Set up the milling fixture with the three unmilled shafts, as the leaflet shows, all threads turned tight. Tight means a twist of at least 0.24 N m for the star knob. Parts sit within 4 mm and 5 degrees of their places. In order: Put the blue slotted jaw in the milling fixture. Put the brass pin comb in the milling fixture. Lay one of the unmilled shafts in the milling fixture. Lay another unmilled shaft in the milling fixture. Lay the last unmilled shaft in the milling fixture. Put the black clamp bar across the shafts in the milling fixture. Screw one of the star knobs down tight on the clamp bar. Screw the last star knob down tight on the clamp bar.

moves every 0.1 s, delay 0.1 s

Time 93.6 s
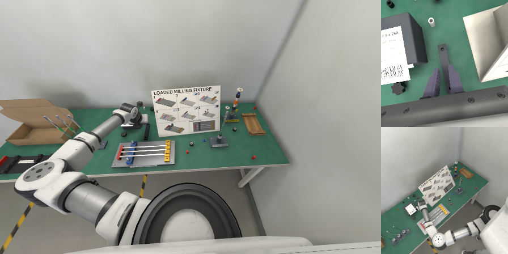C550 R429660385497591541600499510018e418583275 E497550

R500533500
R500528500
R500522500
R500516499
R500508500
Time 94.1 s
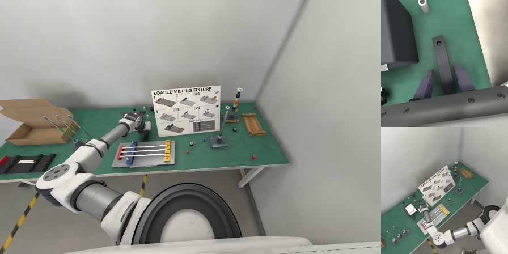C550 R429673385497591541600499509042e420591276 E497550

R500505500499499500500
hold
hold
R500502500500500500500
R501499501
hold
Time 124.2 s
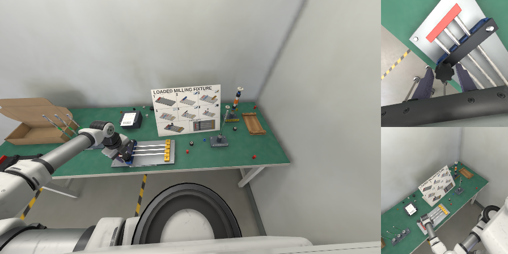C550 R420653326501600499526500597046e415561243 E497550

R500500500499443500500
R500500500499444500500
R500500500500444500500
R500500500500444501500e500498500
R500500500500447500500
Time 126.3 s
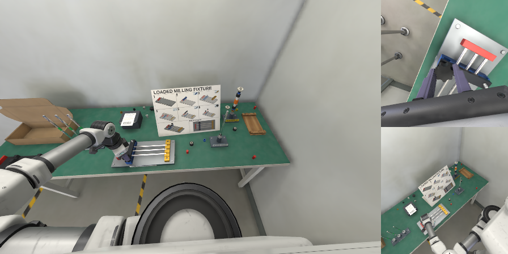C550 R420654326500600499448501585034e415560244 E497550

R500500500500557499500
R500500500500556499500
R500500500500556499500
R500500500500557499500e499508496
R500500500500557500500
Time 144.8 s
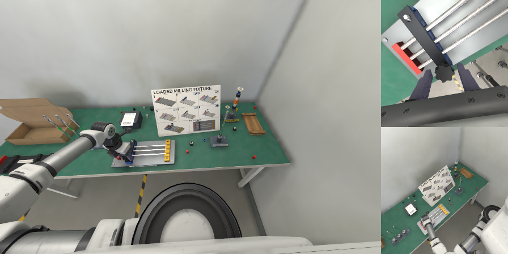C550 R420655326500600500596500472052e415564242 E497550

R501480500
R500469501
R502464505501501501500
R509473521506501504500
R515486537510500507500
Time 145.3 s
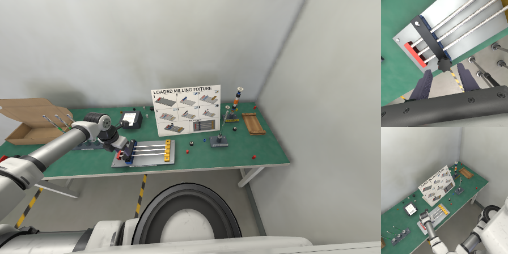C550 R421641330497600503596504471052e416557242 E497550

R519496546512500507500
R520499547511501506500
R520501545510501505500e499509529
R519501544510501505500
R517501539509501504500
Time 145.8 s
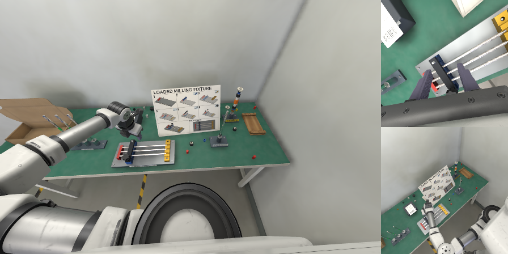C550 R431640354486596523594520473052e416559257 E497550

R514501533508501504500
R511501527506500503500
R510500521505500502500
R506500512
hold
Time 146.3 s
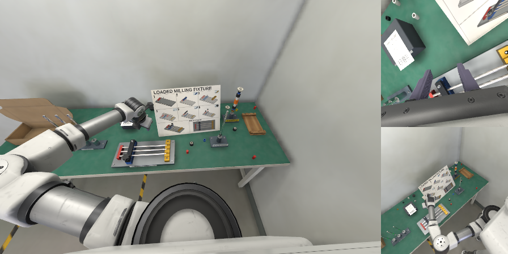C550 R437640368482593532593527474052e417561267 E497550

hold
hold
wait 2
B506505500
B517513500
B530522500
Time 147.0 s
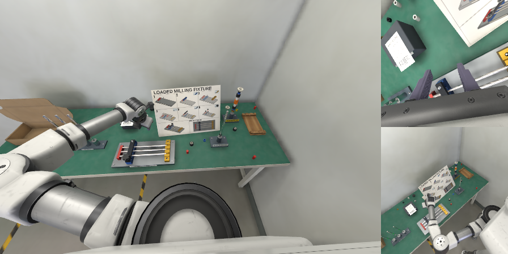C550 R437640368482593533593527474052e415561269 E497550

B540530499
B545534499
B547536499
B545534499
B539530499
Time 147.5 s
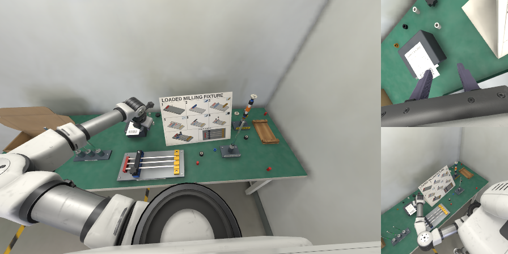C550 R437640368482593532593527474052e415561270 E497550

B530523500
B519514500
B508505500
hold
hold
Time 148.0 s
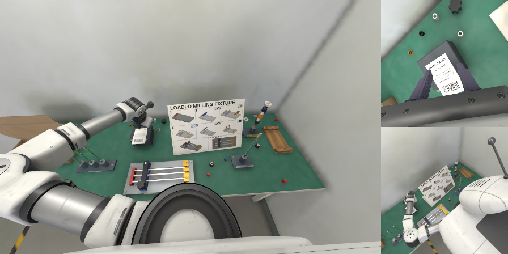C550 R437640367482593532593527474052e417561267 E497550

hold
hold
hold
hold
R501501504500493497497
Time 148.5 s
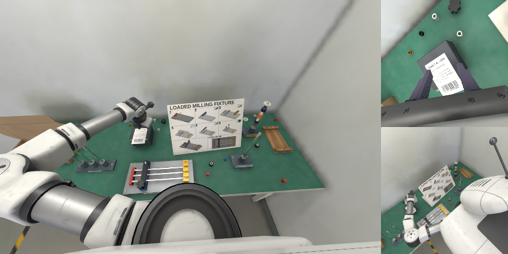C550 R437640368482593532593527474052e417561267 E497550

R502502509500486494497
R504504515500478491500
R506505519500472489500
R509507524500468487500
R510507528500466487500
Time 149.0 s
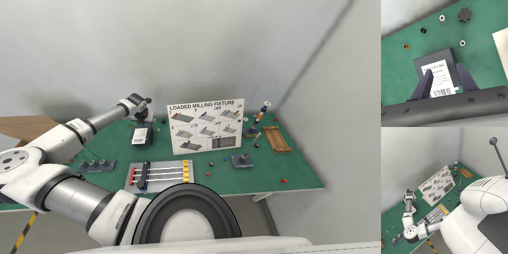C550 R439642375485595526599513510049e419567278 E497550

R514508532499466488500
R518508534498465489500
R519506532496465490500
R518503529495465491500
R516502526495466492500
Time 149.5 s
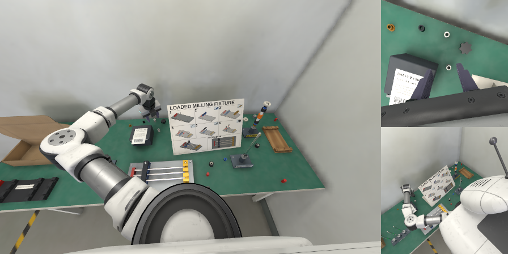C550 R448646393493599513568496573049e430573299 E497550

R515503523495467493500
R513505520495470494500
R512507517495474495500
R509512512496480497500
R505515508497486499500
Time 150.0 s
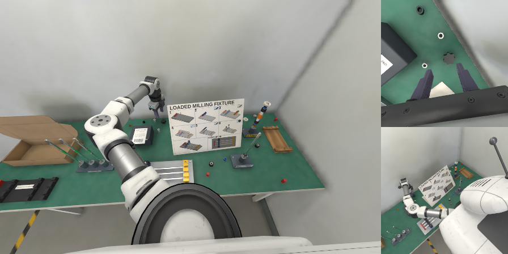C550 R455648402499600502526498597049e442578314 E497550

R502511504499493499500
R501504501500498500500
R500500500
hold
R500502500
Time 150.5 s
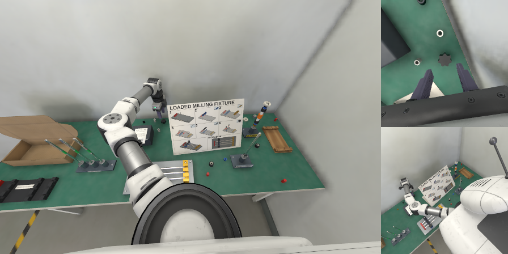C550 R456652404500600500517500599049e444579316 E497550

R500513501500500499500
R500525501
R501531501
R500531500
R500525500
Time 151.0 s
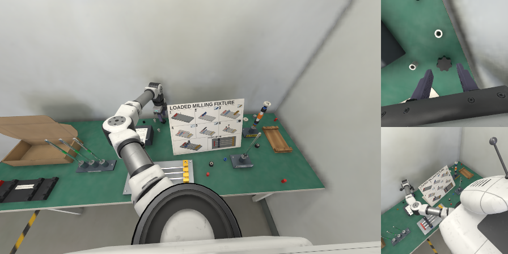C550 R456662404501600500517500599049e447586317 E497550

R500519500
R500510500
hold
hold
hold
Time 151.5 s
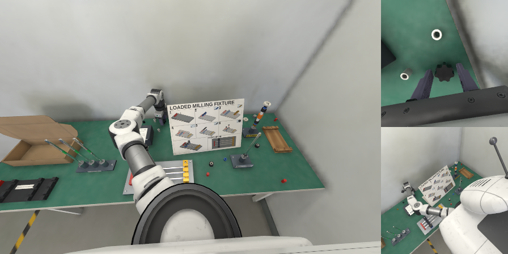C550 R456669404500600500517500599049e448589317 E497550

hold
R500500500500500500460
R500500500500500500460
R500500500500500500460
hold
R500500500500500500462
hold
R500494500
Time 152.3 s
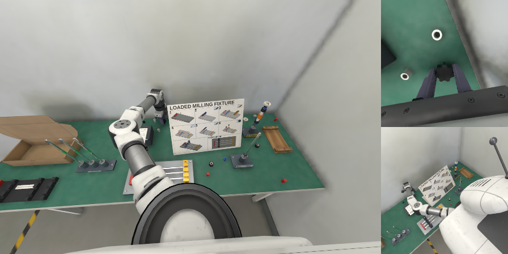C550 R456669404500600500517500599034e448589317 E497550

R500483500
R499469499501499500500
R499459498
R493458491504497502500
R486466481509493504500
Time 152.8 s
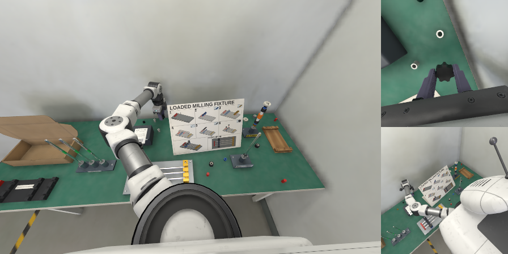C550 R455653403499600503514497599034e442579313 E497550

R479476472512490505500
R478482468513489504500
R480486465513488503500e466489447
R482488461512488503500e471493447
R485489457510488502500e476493447
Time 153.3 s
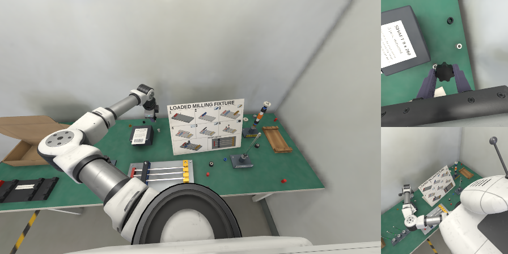C550 R443643383487595527493472596034e422572286 E497550

R490491452507487500500e481490448
R496494450504486498500
R500498448502485497500
R503501447499485495500
R505502446497485494500
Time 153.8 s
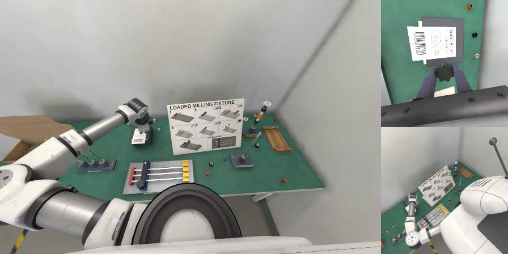C550 R442640355484595528466468589034e415568260 E497550

R505502448494485493500
R505502450492485492500
R504502454491487491500
R503502459490489491500
R503503464489490492500
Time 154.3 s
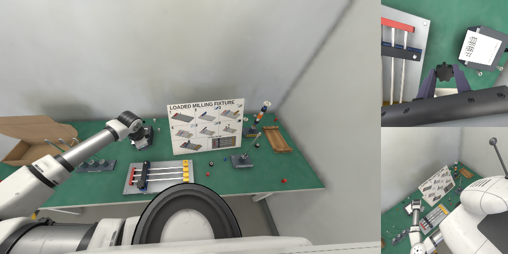C550 R444641332492599514444484581034e414567242 E497550

R503503469490492493500
R502504475492494495500
R501506481494495496500
R501506489496496498500
R500503496498498499500
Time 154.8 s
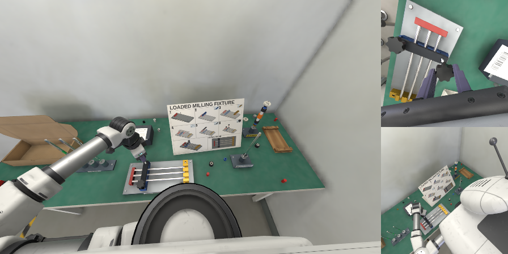C550 R445643320500600501434499575034e415567237 E497550

R500501499
hold
hold
R501501500500498500500
R501502500500495500500
R501504501500493500500
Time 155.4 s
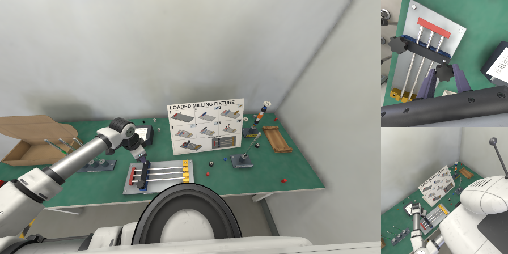C550 R446644320500600500432500573034e415567237 E497550

R500506501500492500500
R500509501500492500500
R501511500500493500500
R501512500500496500500
R500512500500498500500
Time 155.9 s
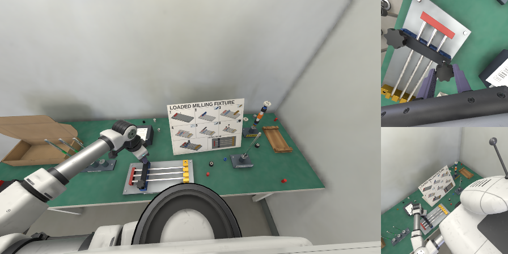C550 R446648320500600500423500564034e415570238 E497550

R500510500
R500508500
R500504500
hold
hold
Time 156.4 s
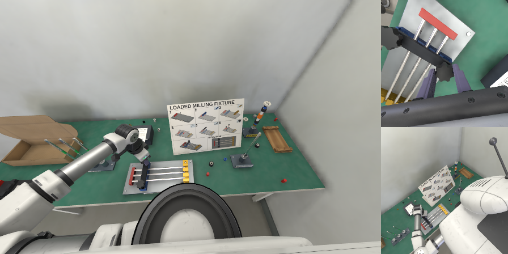C550 R446652320500600500422500563034e415572239 E497550

hold
R500500500500503500500
R500501500500519500500
R500501500500537500500
R500501500500546500500
R501501500500548500500
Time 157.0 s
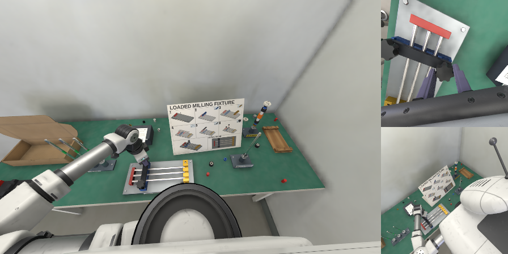C550 R446653320500600500450500586034e415570239 E497550

R501502500500548500500
R501502500500548500500
R501502500500548500500
R501502500500548500500
R501502500500548500500
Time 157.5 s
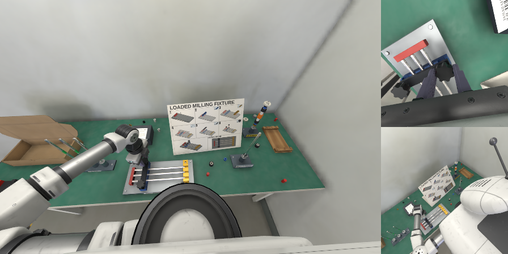C550 R446653320500600500535500594034e415566240 E497550

R501501500500548500500
R501501500500548500500
R501501500500548500500
R501501500501548500500
R501501500501548500500
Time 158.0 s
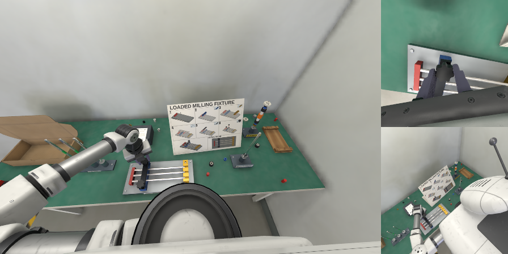C550 R446653320500600499595500532034e415564241 E497550

R501501500500548500500
R501501500500548500500
R501501500500548500500
R501502500500548500500
R501501500501548500500
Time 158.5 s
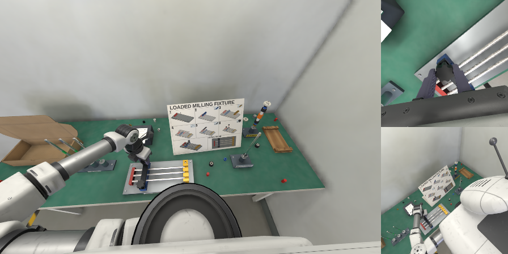C550 R446653320500600499585499447034e415561242 E497550

R501501500501548500500
R501502500501548500500
R501501500501548500500
R501501500501548500500
R501501500501548500500
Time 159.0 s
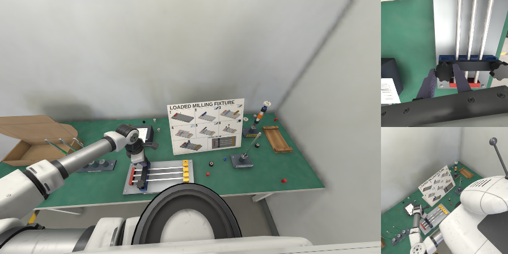C550 R446653320500600499512499401034e416559243 E497550

R501501500501548500500
R501501500501548500500
R501501500501548500500
R501501500501548500500
R501502500501548500500
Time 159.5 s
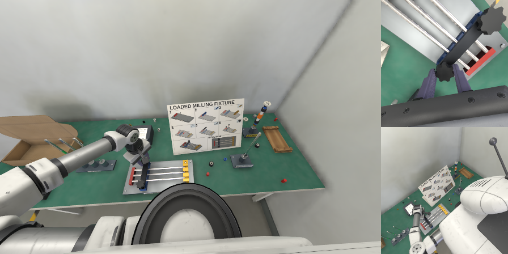C550 R446653320500600499431499428034e416557244 E497550

R501501500501548500500
R501501500500548500500
R501502500500548500500
R501502500500545500500
R501502500500528500500
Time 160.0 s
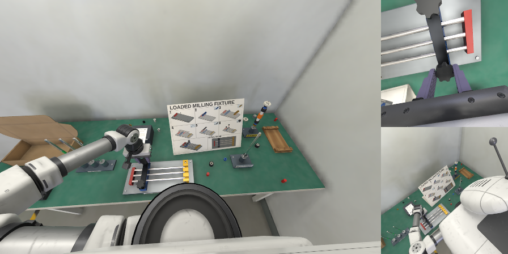C550 R446653320500600500400500508034e416556245 E497550

R501501500500510500500
hold
hold
R501502500500500500512
hold
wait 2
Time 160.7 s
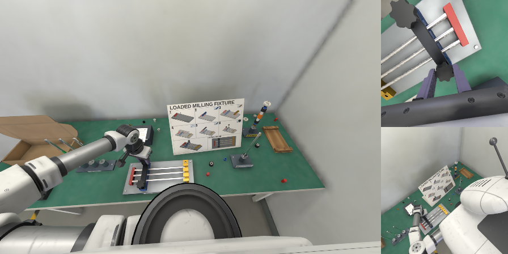C550 R446653320500600500403500525034e416556245 E497550

hold
hold
R500499500500487500500
R500499500500465500500
R500500500500450500500
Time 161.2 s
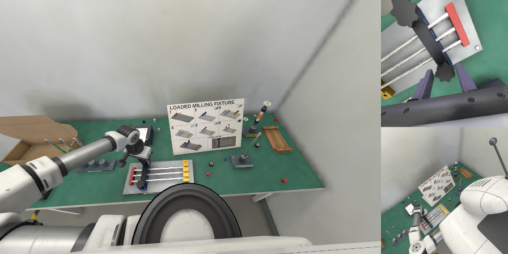C550 R446653320500600499401500511046e416556245 E497550

R500500500500445500500
R500500500500443499500e499505497
R500500500501443499500
R499500500500444500500
R499500500500444500500
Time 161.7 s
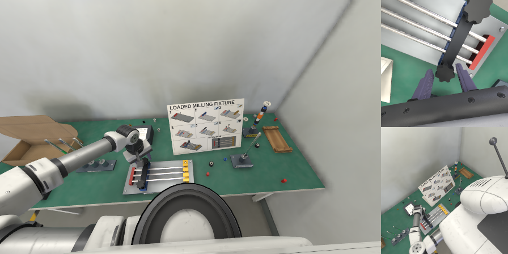C550 R446654320500600500439500421046e416557244 E497550

R500500500500444500500
R500500500500444500500e499505498
R500500500500443500500
R500500500500443500500
R500500500500444499500
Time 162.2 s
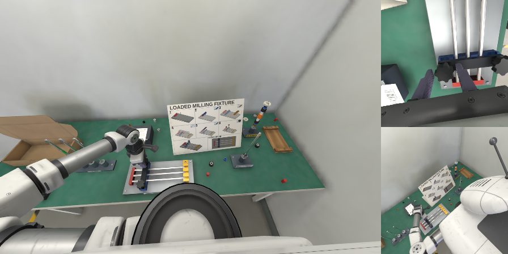C550 R446654320500600500538500408046e416559243 E497550

R500500500500444499500
R500500500500444500500
R500500500500444500500e499505497
R500500500500443500500
R500500500500443500500
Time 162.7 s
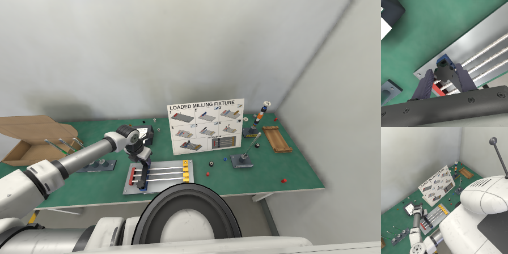C550 R446654320500600500599500486046e415561242 E497550

R500500500500444500500
R500500500500444500500
R500500500500444500500
R500500500500444500500e499507497
R500500500500444500500
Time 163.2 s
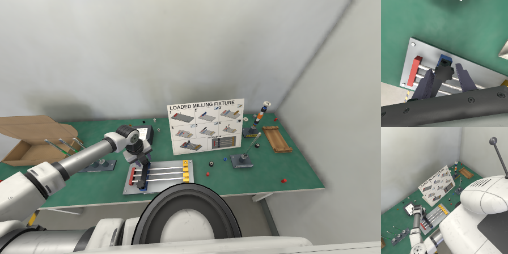C550 R446654320500600500562500578046e415563242 E497550

R500500500500444500500
R500500500500443500500
R500500500500443499500
R500500500500444499500
R500500500500444500500
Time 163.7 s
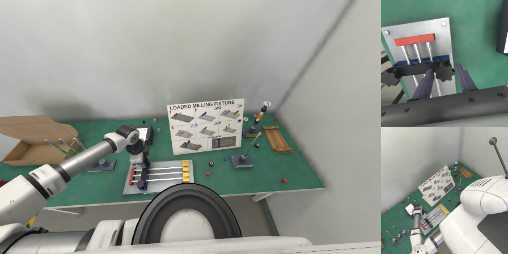C550 R446653320501600500464500593046e415565241 E497550

R500500500500456500500
R500500500500478500500
hold
hold
R500500500500500500460
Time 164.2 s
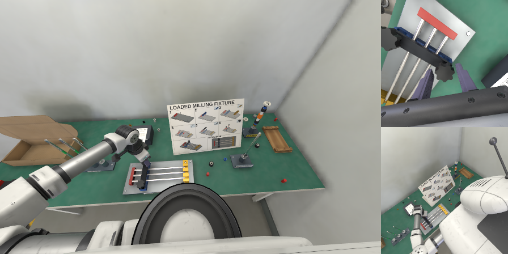C550 R446653320500600500423500564046e415566240 E497550

R500500500500500500460
R500500500500500500460
hold
R500500500500500500460
R501500500500500500490
R501500500500504500490
R501500500500524500490e500501501
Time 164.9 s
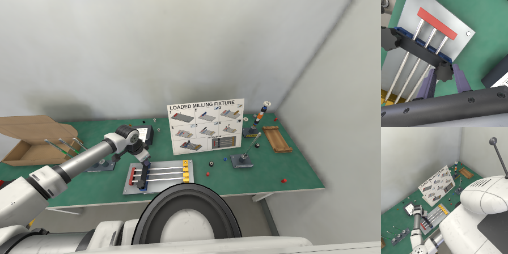C550 R446653320500600500424500565034e415566241 E497550

R501501500500544500500
R500501500500554500500
R500501500500557500500
R501500500500557501500
R501500500500557501500
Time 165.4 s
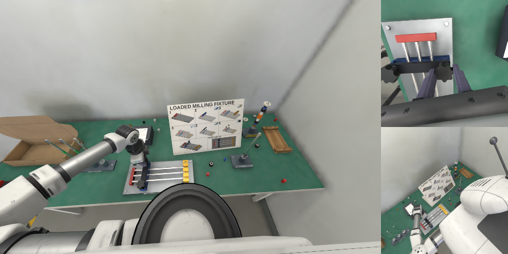C550 R446654320500600500497500600034e415564241 E497550

R501500500500557500500
R501500500500557500500e500499500
R501500500500557500500
R501500500500556500500
R501501500500556500500
